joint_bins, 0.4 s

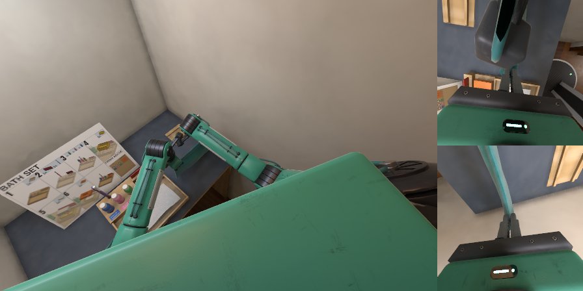R joints 26 6 -34 79 -4 -93 -86, 628 -145 155, 26 -28 -92, 88 45 12, 4. L joints 15 1 -31 91 10 -88 -32, 543 18 155, 21 -16 -96, -89 -44 -12, 4. Torso joints 929. Base. Head -21 57. Camera 116 -29 888, 51 -20 -84, -36 -93 0

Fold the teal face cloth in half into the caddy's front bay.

98 112 132 168 90 90 191 0 126 162 123 157 163 127 69 0 128 128 128 128 128 128
